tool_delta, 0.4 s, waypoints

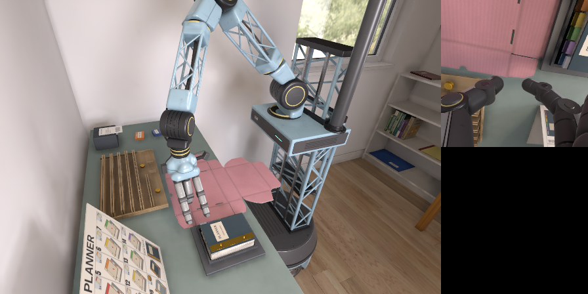R -108 609 612, 2 100 -2, 48 -3 -88, 28, tips 0 -29 176, 30 121 160, 0 22 177, -30 121 161. Base. Camera 717, 2 55 84, 100 -3 0

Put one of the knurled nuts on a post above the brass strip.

R486462498500500498498t500504500i500504497m500501501r500501499
